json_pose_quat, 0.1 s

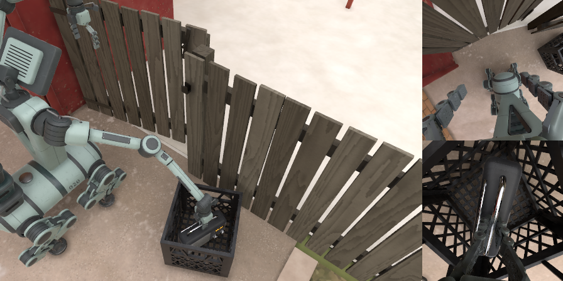R 311 -735 202, 1 0 -100, -35 -94 0, 10. L 474 62 829, 0 0 -100, 0 -100 0, 116. Camera -234 -1084 1663, 54 33 -77, 57 -82 5
{"right": {"position": [0.311, -0.735, 0.202], "rotation": [0.002, -0.984, 0.180, -0.003], "gripper": 0.010}, "left": {"position": [0.474, 0.062, 0.829], "rotation": [0.000, -1.000, 0.000, 0.000], "gripper": 0.116}}

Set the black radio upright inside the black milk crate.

{"right": {"position": [0.311, -0.735, 0.191], "rotation": [-0.001, -0.984, 0.179, -0.003], "gripper": 0.000}, "left": {"position": [0.474, 0.063, 0.830]}}
